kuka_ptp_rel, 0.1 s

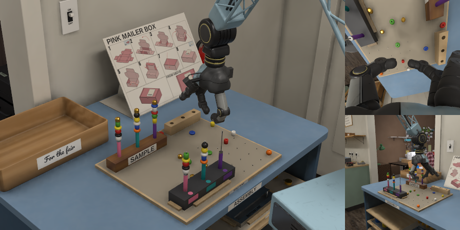R joints -2 38 0 106 0 34 3, 721 27 141, 4 0 -100, 100 -1 4, 25, tips 0 -26 158, 30 123 159, 0 23 161, -30 125 157. Torso joints 617. Camera -453 796 919, 77 -42 -49, -47 -88 1

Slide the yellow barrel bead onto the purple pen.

PTP_REL {A1 0.82, A2 2.62, A3 -0.49, A4 -3.29, A5 0.65, A6 0.92, A7 0.57}
GRIP(25.1)
SET_index({index_x 0.0, index_y 1.3, index_z -1.7})
